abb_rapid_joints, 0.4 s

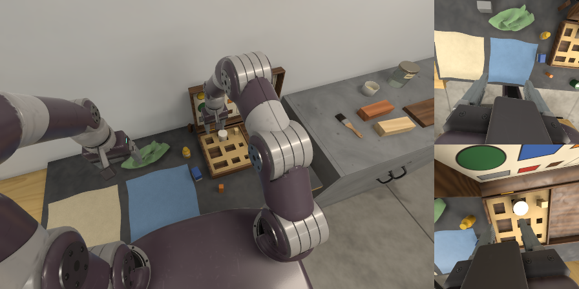R joints -6 45 16 81 0 35 1, 527 -139 134, 4 0 -100, 10 -99 0, 55. L joints -3 0 6 131 1 37 2, 343 174 310, 9 -1 -100, 1 -100 1, 79. Torso joints 832. Base. Head -14 57. Camera 9 -18 834, 52 -13 -84, -25 -97 0
T_ROB_R: MoveAbsJ [-6.2,45.3,16.2,81.1,-0.5,35.3,0.8], vmax, fine, tool0;
T_ROB_R: g_MoveTo 54.8;
T_ROB_L: MoveAbsJ [-2.6,0.5,5.6,131.3,0.8,37.3,2.3], vmax, fine, tool0;
T_ROB_L: g_MoveTo 79.0;
Set_torso [832.2];
Set_base [0.0,0.0,0.0];
Set_head [-14.3,57.3];

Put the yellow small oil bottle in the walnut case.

T_ROB_R: MoveAbsJ [-16.0,42.8,17.8,83.6,-1.0,31.6,8.8], vmax, fine, tool0;
T_ROB_R: g_MoveTo 47.3;
T_ROB_L: MoveAbsJ [11.5,11.6,9.2,123.6,2.7,27.6,-11.1], vmax, fine, tool0;
T_ROB_L: g_MoveTo 75.0;
Set_base [-0.1,0.1,0.0];
